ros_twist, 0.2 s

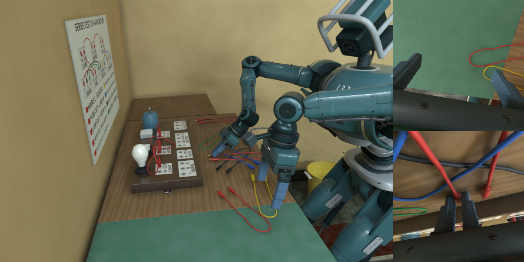R 510 -167 16, 67 -7 -74, 10 100 0, 11. L 443 358 174, 18 -1 -98, 0 -100 1, 110. Base. Camera 644 975 595, -5 -92 -38, -100 7 -5

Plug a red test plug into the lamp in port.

right_twist: {linear: {x: -0.002, y: 0.000, z: 0.080}, angular: {x: 0.09, y: 0.02, z: -0.09}}
right_gripper: {position: 0.000}
left_twist: {linear: {x: 0.000, y: 0.000, z: 0.000}, angular: {x: 0.00, y: 0.00, z: 0.00}}
left_gripper: {position: 0.110}
cmd_vel: {linear: {x: 0.000, y: 0.000}, angular: {z: 0.00}}
